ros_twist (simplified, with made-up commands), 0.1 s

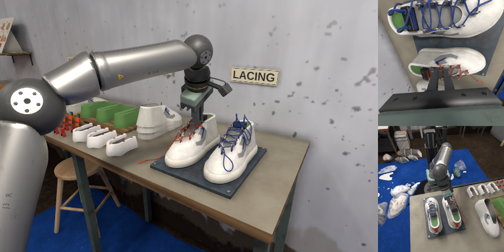R 640 3 142, 36 21 -91, -93 0 -37, 12. Base. Camera 69 -349 374, 77 52 -36, 56 -83 0

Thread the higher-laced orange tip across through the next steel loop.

twist: {linear: {x: -0.001, y: -0.005, z: -0.001}, angular: {x: 0.00, y: 0.00, z: 0.00}}
gripper: {position: 0.012}
cmd_vel: {linear: {x: 0.000, y: 0.000}, angular: {z: 0.00}}
